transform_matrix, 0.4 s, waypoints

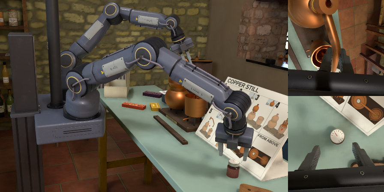R 483 -615 97, 31 31 -90, 70 -71 0, 68. L 627 -38 308, 41 -10 -90, 87 -25 43, 15. Base. Camera -143 -1334 546, 36 89 -27, 93 -37 3
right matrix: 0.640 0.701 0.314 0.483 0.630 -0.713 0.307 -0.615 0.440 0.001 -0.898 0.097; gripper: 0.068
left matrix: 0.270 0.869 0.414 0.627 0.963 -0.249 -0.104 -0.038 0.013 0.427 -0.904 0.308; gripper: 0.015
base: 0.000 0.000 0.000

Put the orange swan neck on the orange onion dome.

right matrix: 0.640 0.701 0.314 0.493 0.630 -0.713 0.307 -0.610 0.439 0.001 -0.898 0.085
left matrix: 0.270 0.870 0.413 0.626 0.963 -0.246 -0.112 -0.038 0.004 0.428 -0.904 0.308; gripper: 0.000
